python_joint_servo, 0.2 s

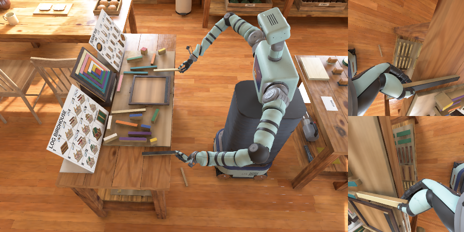R joints 60 81 -88 99 34 4 -135, 558 -308 834, 80 61 0, -1 0 -100, 7, tips 13 29 104, 17 49 105, 3 49 105. L joints 49 80 -79 91 28 7 -132, 560 370 806, 86 -51 0, 0 0 100, 10, tips 13 -27 105, 18 -50 106, 4 -50 106. Torso joints 219. Base. Camera 548 1028 2048, 2 -60 -80, -100 -3 -1
right.servo_j([1.048, 1.408, -1.530, 1.723, 0.595, 0.061, -2.360])
right.gripper.move(0.007)
right.move_thumb(0.013, 0.029, 0.104)
right.move_index(0.017, 0.049, 0.105)
right.move_middle(0.003, 0.049, 0.105)
left.servo_j([0.863, 1.397, -1.386, 1.583, 0.486, 0.129, -2.300])
left.gripper.move(0.010)
left.move_thumb(0.013, -0.027, 0.105)
left.move_index(0.018, -0.050, 0.106)
left.move_middle(0.004, -0.050, 0.106)
torso.move(0.219)
base.move(0.000, 0.000, 0.000)

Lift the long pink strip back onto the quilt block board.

right.servo_j([1.047, 1.408, -1.529, 1.723, 0.595, 0.062, -2.360])
right.gripper.move(0.000)
right.move_thumb(0.014, 0.052, 0.094)
right.move_index(0.017, 0.034, 0.099)
right.move_middle(0.004, 0.042, 0.102)
left.gripper.move(0.000)
left.move_thumb(0.014, -0.038, 0.101)
left.move_index(0.017, -0.044, 0.103)
left.move_middle(0.004, -0.047, 0.104)
